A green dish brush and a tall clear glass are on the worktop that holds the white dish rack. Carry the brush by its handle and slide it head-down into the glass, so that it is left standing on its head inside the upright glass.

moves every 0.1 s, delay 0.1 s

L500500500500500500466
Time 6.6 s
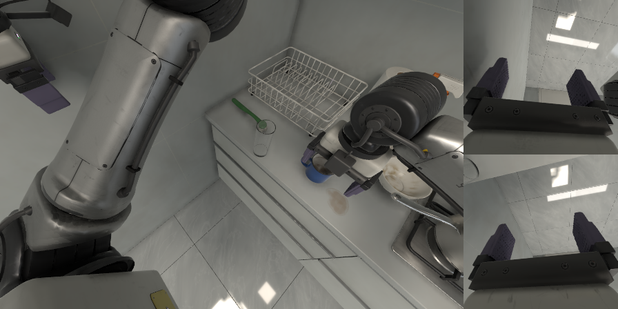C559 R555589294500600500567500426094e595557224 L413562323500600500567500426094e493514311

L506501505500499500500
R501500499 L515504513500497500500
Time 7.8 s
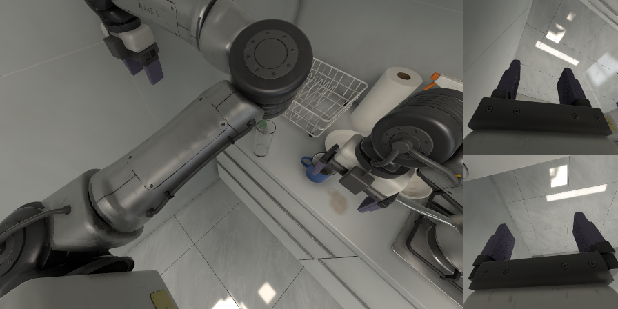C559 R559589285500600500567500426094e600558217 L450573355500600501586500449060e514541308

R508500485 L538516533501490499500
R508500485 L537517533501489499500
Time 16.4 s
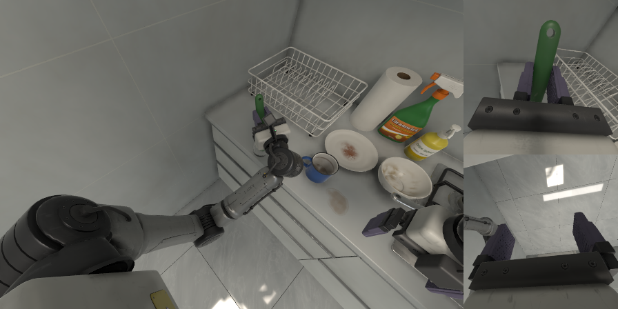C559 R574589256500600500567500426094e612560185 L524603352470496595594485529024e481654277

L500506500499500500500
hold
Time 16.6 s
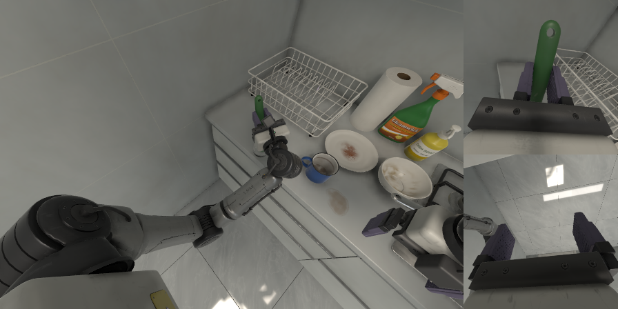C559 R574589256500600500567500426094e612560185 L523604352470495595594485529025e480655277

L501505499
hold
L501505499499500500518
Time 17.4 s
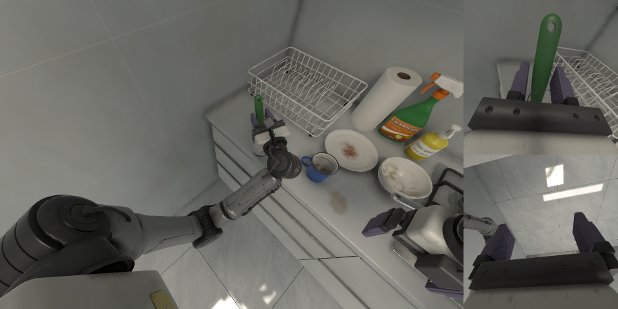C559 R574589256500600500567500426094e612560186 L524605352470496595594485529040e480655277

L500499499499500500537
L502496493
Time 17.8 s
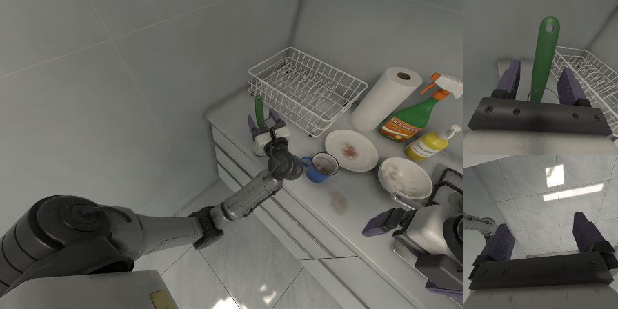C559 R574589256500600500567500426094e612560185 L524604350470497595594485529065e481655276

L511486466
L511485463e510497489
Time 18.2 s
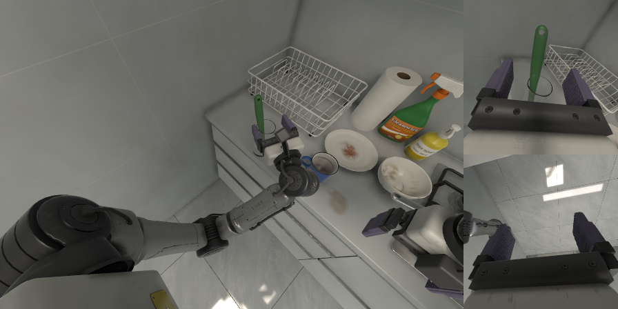C559 R574589256500600500567500426094e611560186 L529598335470497595595485529080e485654270

L506492483e505497498
L503496491
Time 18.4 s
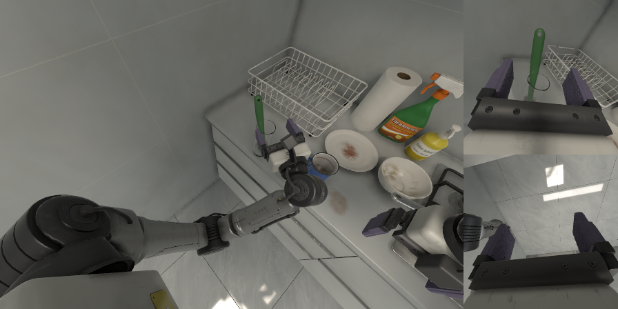C559 R574589256500600500567500426094e612560185 L531596330470497595595485529080e486653270

L501499497
hold
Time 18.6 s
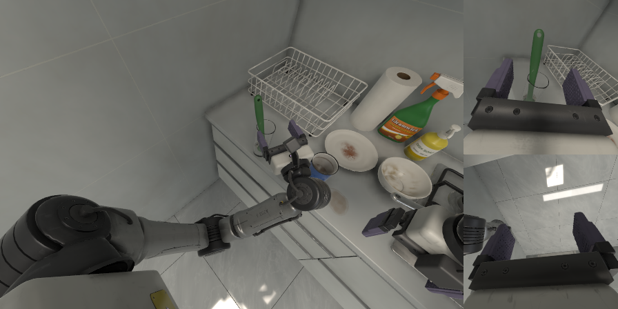C559 R574589256500600500567500426094e612560186 L531595329470497595594485529080e487653270

hold
hold
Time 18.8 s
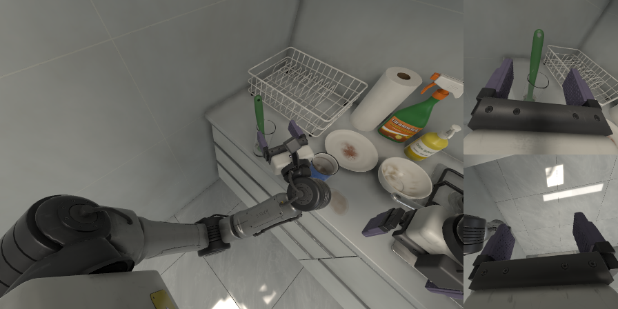C559 R574589256500600500567500426094e612560185 L531595329470496595594485529080e487653270

hold
hold
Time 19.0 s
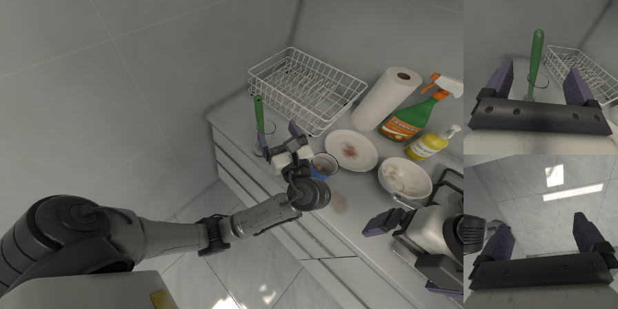C559 R574589256500600500567500426094e612560185 L531595329470496595594485529080e487653270

hold
hold
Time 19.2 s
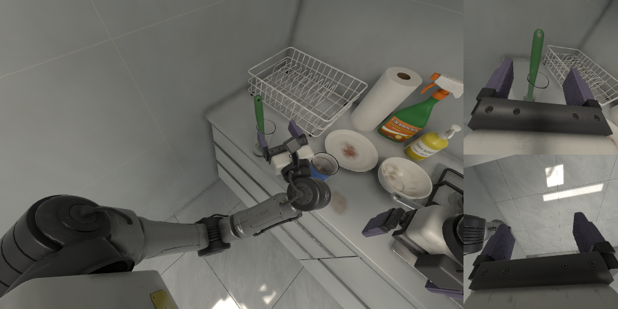C559 R574589256500600500567500426094e612560185 L531595329470496595594485529080e487653270

hold
hold
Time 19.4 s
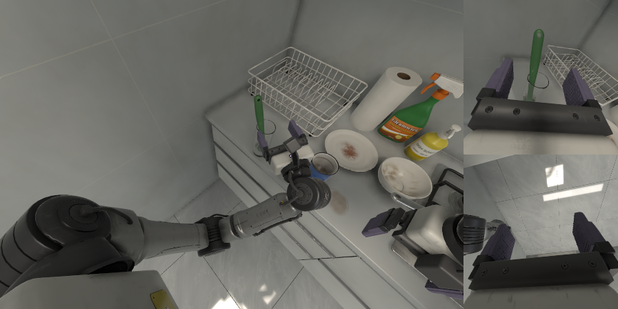C559 R574589256500600500567500426094e612560185 L531595329470496595594485529080e487653270

done
